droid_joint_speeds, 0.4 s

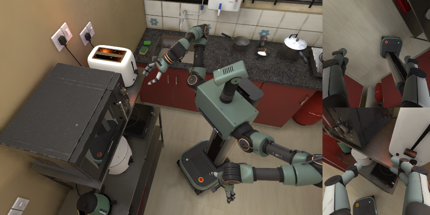R joints 53 138 139 -62 62 -42, 349 -340 1405, 78 -15 -60, -19 -98 0, 65, tips 0 -42 145, 12 40 146, -12 40 146. L joints 14 127 137 -53 75 -53, 313 327 1192, 0 0 -100, 0 -100 0, 126, tips 0 75 145, 12 -74 147, -12 -74 147. Torso joints 746. Camera 640 396 2249, -25 -51 -83, -86 50 -5

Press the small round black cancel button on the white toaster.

[-0.01, 0.06, -0.03, 0.06, -0.03, -0.05, 0.48, 0.000, 0.000, 0.000, 0.000, 0.000, 0.000, 0.000, 0.000, 0.000, 0.02, 0.03, -0.02, 0.04, 0.01, -0.03, 0.00, 0.000, 0.000, 0.000, 0.000, 0.000, 0.000, 0.000, 0.000, 0.000, -0.084]
